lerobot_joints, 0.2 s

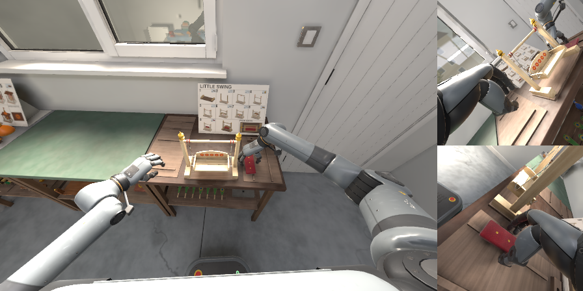R joints 41 47 -49 83 88 -66 -58, 576 -186 788, -2 -11 -99, 6 99 -12, 62, tips 17 8 123, 27 86 125, 6 86 125, -13 40 66. L joints -27 56 -11 132 35 -12 -2, 476 237 902, 55 -21 -81, -64 52 -57, 26, tips 17 -26 123, 25 -68 125, 6 -68 125, -14 -68 121. Torso joints 664. Base. Camera 129 -3 1417, 67 -3 -74, -4 -100 0
{"right_j1.pos": 41.1, "right_j2.pos": 47.2, "right_j3.pos": -49.3, "right_j4.pos": 82.6, "right_j5.pos": 88.0, "right_j6.pos": -65.7, "right_j7.pos": -58.0, "right_grip.pos": 64, "right_thumb_x.pos": 16.8, "right_thumb_y.pos": 7.5, "right_thumb_z.pos": 123.4, "right_index_x.pos": 27.1, "right_index_y.pos": 86.1, "right_index_z.pos": 124.9, "right_middle_x.pos": 5.6, "right_middle_y.pos": 85.6, "right_middle_z.pos": 124.9, "right_ring_x.pos": -13.1, "right_ring_y.pos": 40.1, "right_ring_z.pos": 66.2, "left_j1.pos": -26.9, "left_j2.pos": 55.7, "left_j3.pos": -11.3, "left_j4.pos": 132.0, "left_j5.pos": 35.1, "left_j6.pos": -11.7, "left_j7.pos": -2.0, "left_grip.pos": 27, "left_thumb_x.pos": 16.6, "left_thumb_y.pos": -25.6, "left_thumb_z.pos": 123.5, "left_index_x.pos": 25.5, "left_index_y.pos": -68.3, "left_index_z.pos": 124.9, "left_middle_x.pos": 5.6, "left_middle_y.pos": -67.7, "left_middle_z.pos": 124.6, "left_ring_x.pos": -14.5, "left_ring_y.pos": -68.1, "left_ring_z.pos": 120.8, "t1.pos": 664.0, "forward.pos": 0.0, "left.pos": 0.0, "turn_left.pos": 0.0}

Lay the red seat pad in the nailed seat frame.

{"right_j1.pos": 41.2, "right_j2.pos": 47.2, "right_j3.pos": -49.3, "right_j4.pos": 82.5, "right_j5.pos": 88.0, "right_j6.pos": -65.6, "right_j7.pos": -58.0, "right_grip.pos": 65, "right_thumb_x.pos": 16.9, "right_thumb_y.pos": 7.4, "right_thumb_z.pos": 123.4, "right_index_x.pos": 26.7, "right_index_y.pos": 86.4, "right_index_z.pos": 124.8, "right_middle_x.pos": 5.6, "right_middle_y.pos": 85.8, "right_middle_z.pos": 124.9, "right_ring_x.pos": -13.3, "right_ring_y.pos": 39.8, "right_ring_z.pos": 66.1, "left_j1.pos": -26.9, "left_j2.pos": 55.7, "left_j3.pos": -11.3, "left_j4.pos": 132.0, "left_j5.pos": 35.1, "left_j6.pos": -11.7, "left_j7.pos": -2.0, "left_grip.pos": 28, "left_thumb_x.pos": 16.6, "left_thumb_y.pos": -24.7, "left_thumb_z.pos": 123.5, "left_index_x.pos": 25.7, "left_index_y.pos": -68.8, "left_index_z.pos": 124.8, "left_middle_x.pos": 5.6, "left_middle_y.pos": -68.2, "left_middle_z.pos": 124.5, "left_ring_x.pos": -14.7, "left_ring_y.pos": -68.1, "left_ring_z.pos": 120.8, "t1.pos": 664.0, "forward.pos": -0.1, "left.pos": 0.0, "turn_left.pos": 0.0}
